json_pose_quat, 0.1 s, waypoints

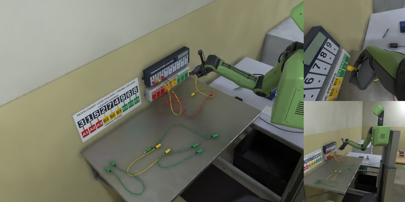R 564 -395 153, 78 8 -62, -25 -88 -42, 1, tips 18 35 106, 19 57 108, 7 45 63, -10 43 56. Base. Camera 209 814 1030, 35 -68 -65, -91 -40 -8
{"arm": {"position": [0.564, -0.395, 0.153], "rotation": [0.140, -0.876, 0.206, -0.413], "gripper": 0.001, "thumb": [0.018, 0.035, 0.106], "index": [0.019, 0.057, 0.108], "middle": [0.007, 0.045, 0.063], "ring": [-0.010, 0.043, 0.056]}, "base": [0.000, 0.000, 0.000]}

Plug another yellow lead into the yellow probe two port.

{"arm": {"position": [0.595, -0.317, 0.087], "rotation": [0.210, -0.909, 0.248, -0.260], "gripper": 0.000, "thumb": [0.021, 0.058, 0.091], "index": [0.023, 0.037, 0.093], "ring": [-0.010, 0.043, 0.055]}}
